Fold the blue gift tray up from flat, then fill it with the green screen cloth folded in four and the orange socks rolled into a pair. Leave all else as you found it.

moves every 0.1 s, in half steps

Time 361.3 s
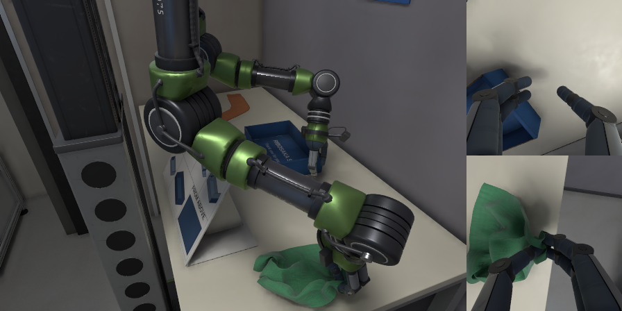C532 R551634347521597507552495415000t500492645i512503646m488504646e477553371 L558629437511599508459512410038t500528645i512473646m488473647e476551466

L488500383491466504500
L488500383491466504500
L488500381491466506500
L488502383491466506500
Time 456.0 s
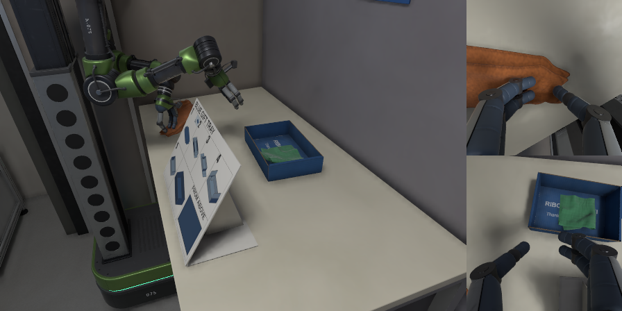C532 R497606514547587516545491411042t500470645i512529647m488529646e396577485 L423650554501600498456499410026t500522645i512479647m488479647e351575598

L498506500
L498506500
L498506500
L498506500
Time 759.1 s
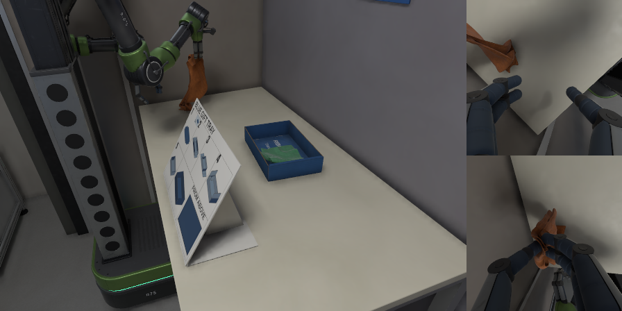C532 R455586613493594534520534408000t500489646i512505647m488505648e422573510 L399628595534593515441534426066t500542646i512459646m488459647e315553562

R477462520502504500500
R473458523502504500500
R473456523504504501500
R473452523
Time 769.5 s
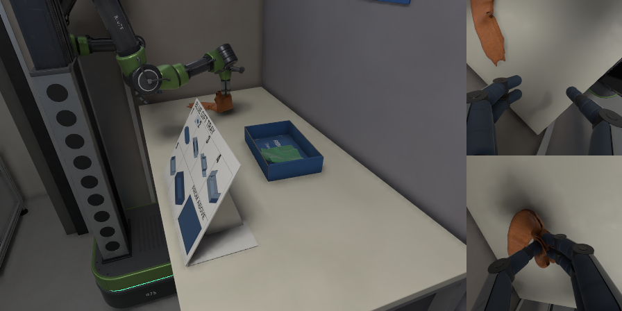C532 R487623585497595531509532406000t500489646i512505647m488505648e422576498 L399628595534593515441534426066t500542646i512459646m488459647e315553562

R493526464
R495518474
hold
hold
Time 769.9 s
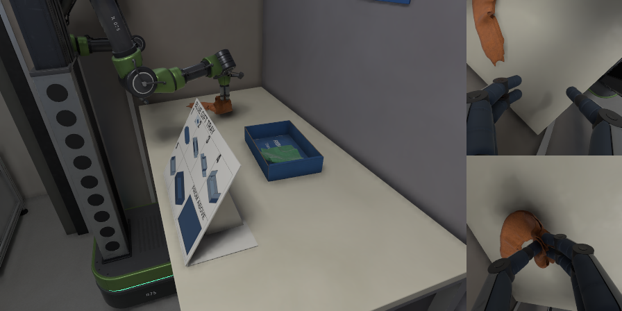C532 R486626580497595531508531405000t500489646i512505647m488505648e419576495 L399628595534593515441534426066t500542646i512459646m488459647e315553562

hold
R498500498
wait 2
R499502496
R498506491502502500500
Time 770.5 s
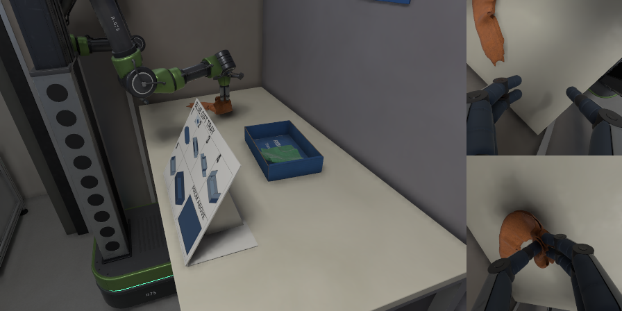C532 R486627580497595530508531405000t500489646i512505647m488505648e419576495 L399628595534593515441534426066t500542646i512459646m488459647e315553562

R496514483
R493520476
R490524469502502500500
R491528467
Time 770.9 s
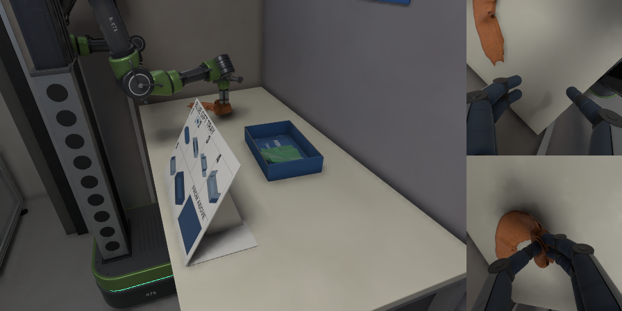C532 R485630576497595531506532405000t500489646i512505647m488505648e417577493 L399628595534593515441534426066t500542646i512459646m488459647e315553562

R491528465502502498500
R491530465502502498500
R491530465502504498500
R491530465502504500500
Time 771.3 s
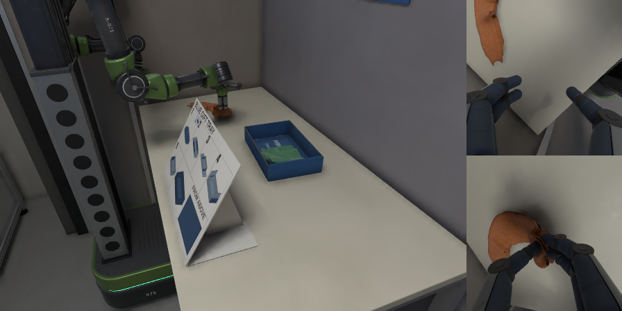C532 R484635571498594533505533406000t500489646i512505647m488505648e414577490 L399628595534593515441534426066t500542646i512459646m488459647e315553562

R492530463
R492528463502502500500
R490528463504502501500
R490528463
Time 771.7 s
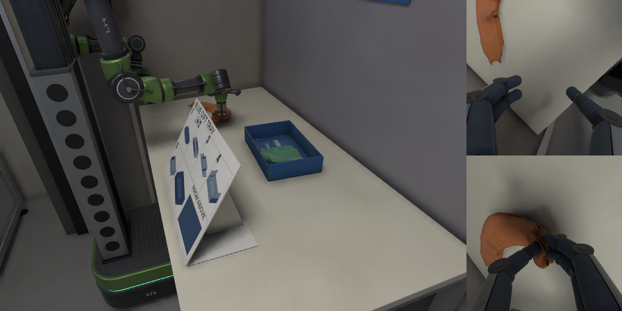C532 R482639565498594534504534406000t500489646i512505647m488505648e411578488 L399628595534593515441534426066t500542646i512459646m488459647e315553562

R490526463504500501500
R490524461504500499500
R490522459506500499500
R490522459
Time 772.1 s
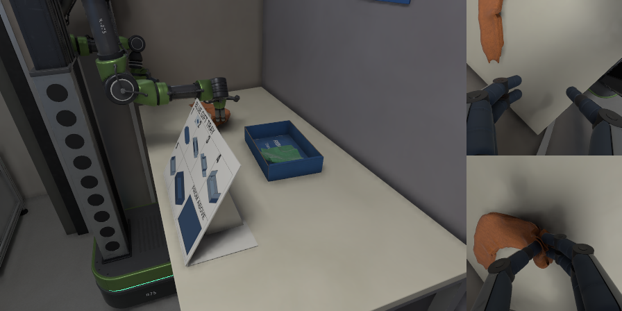C532 R481643559498593537504537407000t500489646i512505647m488505648e408578486 L399628595534593515441534426066t500542646i512459646m488459647e315553562

R490520459506500501500
R488522459504500501500
R490522461504500501500
R490522463504500499500
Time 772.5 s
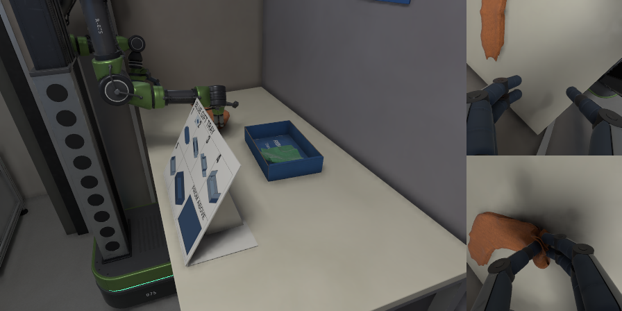C532 R479646553498592539504539408000t500489646i512505647m488505648e405578485 L399628595534593515441534426066t500542646i512459646m488459647e315553562

R492516470
R493512476
R497506485502500500500
hold
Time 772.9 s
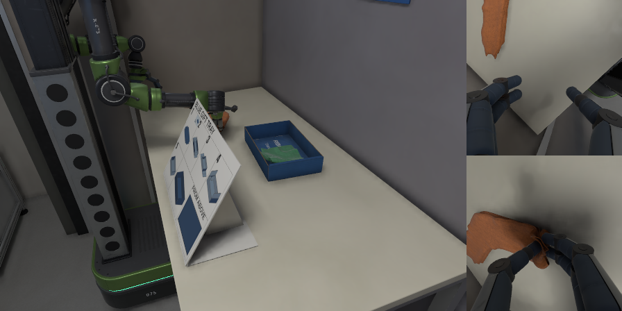C532 R478648550498591540504540409000t500489646i512505647m488505648e403578484 L399628595534593515441534426066t500542646i512459646m488459647e315553562

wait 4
R500500502
hold
hold
R500500502
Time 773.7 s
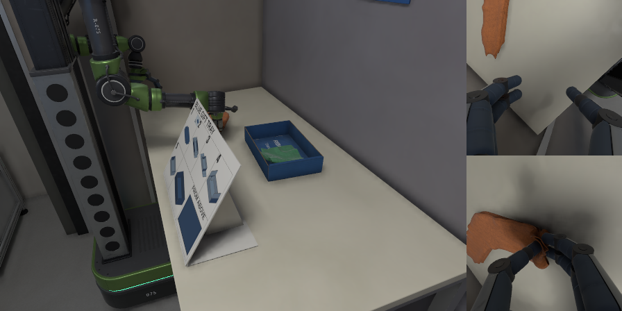C532 R479648550498591541504541409000t500489646i512505647m488505648e403578484 L399628595534593515441534426066t500542646i512459646m488459647e315553562

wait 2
R498502500504504499500t500516492i500490495m500487494
R498506500508508500500t500502497i500504499m500502498
R498510500508508500500t500486499i500519500m500518499
R500510500t500480500i500519500m500522499
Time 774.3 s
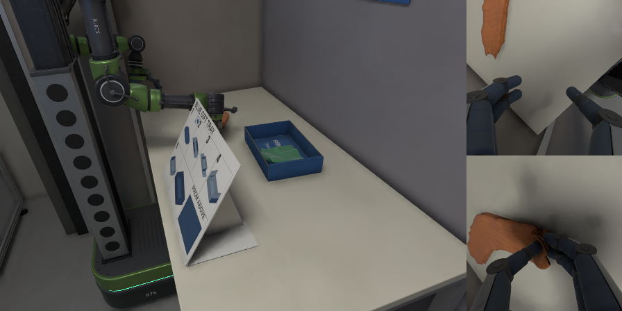C532 R478649550499590543502543410001t500489645i512507646m488507647e402578484 L399628595534593515441534426066t500542646i512459646m488459647e315553562

R500508500496502499500t500479501i500522500m500523500
R500504498488500499500t500489500i500513500m500513500
R498502498475500501500t500496500
R499502496465500501500i500506501m500506501
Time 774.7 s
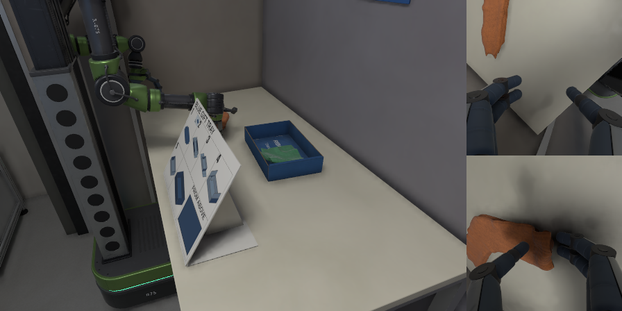C532 R479650550500592539501539408040t500469645i512526646m488526646e402578484 L399628595534593515441534426066t500542646i512459646m488459647e315553562

R499502496463500500500i500506501m500506501
R499502494465500499500i500506501m500507501
R499502494471500500500i500506501m500506501
R500500492476500499500
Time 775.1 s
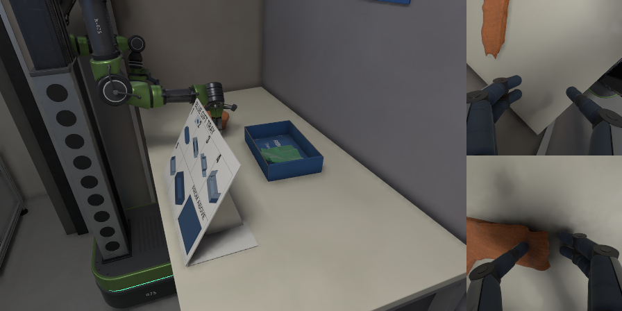C532 R478650549500598522501522402045t500468645i512530646m488531646e403578484 L399628595534593515441534426066t500542646i512459646m488459647e315553562

R500500492482500500500
R500500492488500499500
R500500492492500500500i500499500m500498500
R500498492494500499500i500497500m500497500
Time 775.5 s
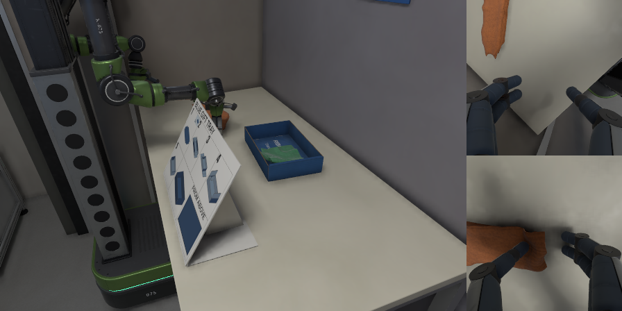C532 R478651547500599513501513401048t500468645i512533647m488533647e404578484 L399628595534593515441534426066t500542646i512459646m488459647e315553562

R500498492494500499500
R500498492
R500500492496500501500
R499500494
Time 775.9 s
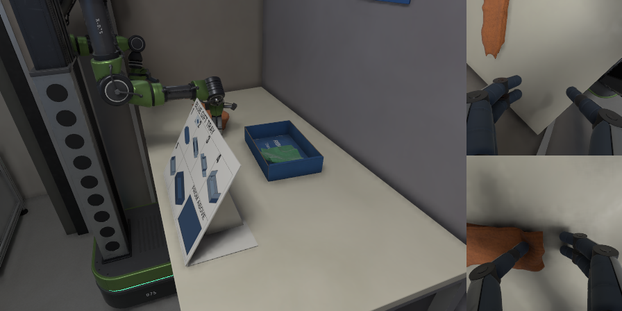C532 R479650546500599511501511401045t500468645i512531647m488531647e404578484 L399628595534593515441534426066t500542646i512459646m488459647e315553562

R499496496
R498490498498500500500
R500478498
R500470500
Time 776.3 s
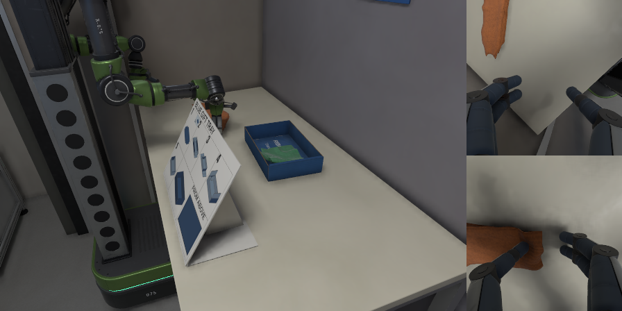C532 R478649545500600509501509400045t500468645i512530647m488531647e404578484 L399628595534593515441534426066t500542646i512459646m488459647e315553562

R499466506
R495470513498502500500
R493476523496502501500
R491486531494504501500
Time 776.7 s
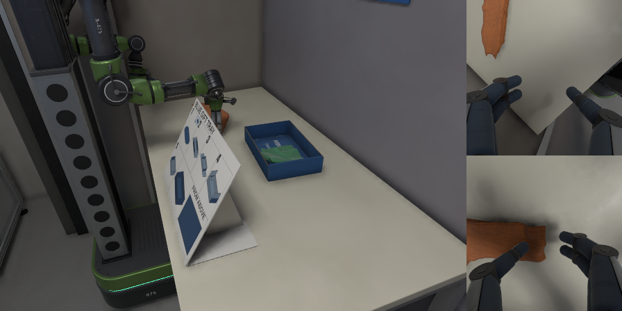C532 R478645547500600508500508400045t500468645i512530647m488531647e403578484 L399628595534593515441534426066t500542646i512459646m488459647e315553562

R490492539494504501500
R489498543494506501500
R488500545494506501500
R488500547494506501500
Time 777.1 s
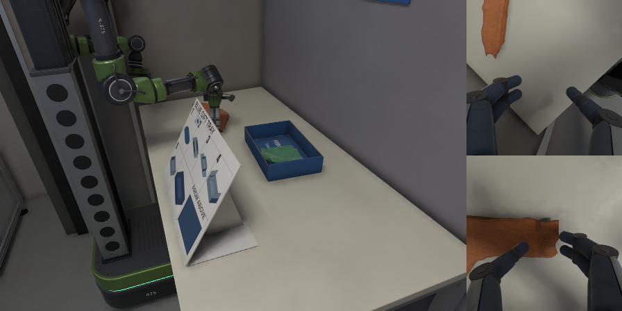C532 R477644553500600505497505400045t500468645i512530647m488531647e406578485 L399628595534593515441534426066t500542646i512459646m488459647e315553562

R488500545494506501500
R489502543494506499500
R490502535494504499500
R493500525
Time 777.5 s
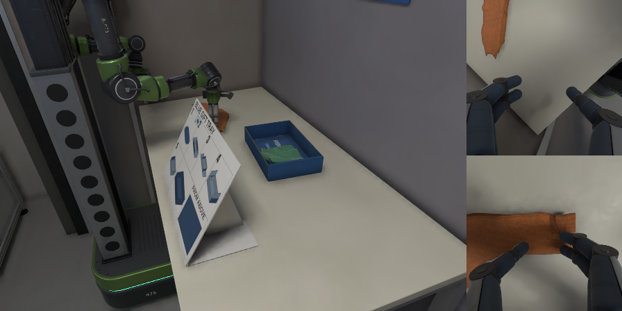C532 R475644559500600502495501400045t500468645i512530647m488531647e408578487 L399628595534593515441534426066t500542646i512459646m488459647e315553562

R495500515
R497500505
hold
hold
R500502498
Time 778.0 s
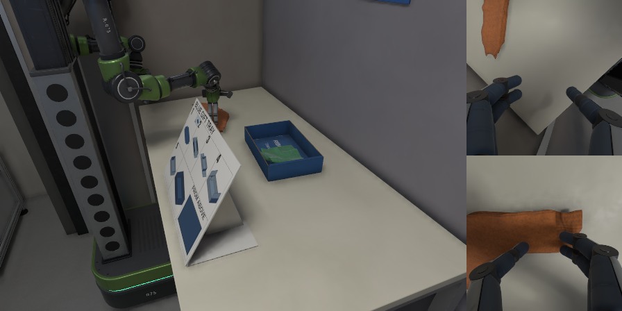C532 R475644561500600500494500400045t500468645i512530647m488531647e409578488 L399628595534593515441534426066t500542646i512459646m488459647e315553562

R500506498498500500500
R505512495
R508518493496500501500
R508524491496500501500
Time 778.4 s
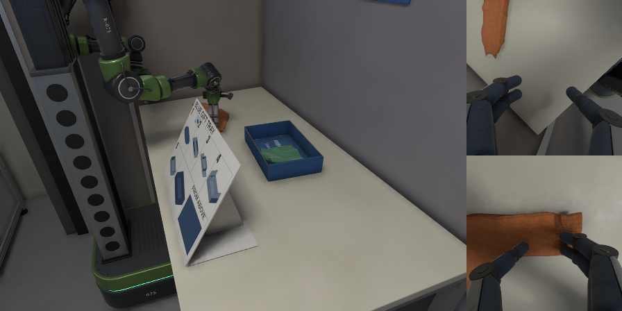C532 R475646561500600499494499400045t500468645i512530647m488531647e409578488 L399628595534593515441534426066t500542646i512459646m488459647e315553562

R508526491496500501500
R508522493
R507514495496500499500
R505508497
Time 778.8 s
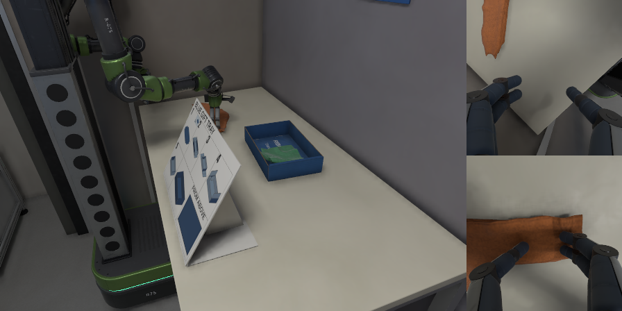C532 R476649560499600497494497400045t500468645i512530647m488531647e411578489 L399628595534593515441534426066t500542646i512459646m488459647e315553562

Rm500499500
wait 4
R498502500
Rm500500499
hold
hold
R498502498
Ri500499499
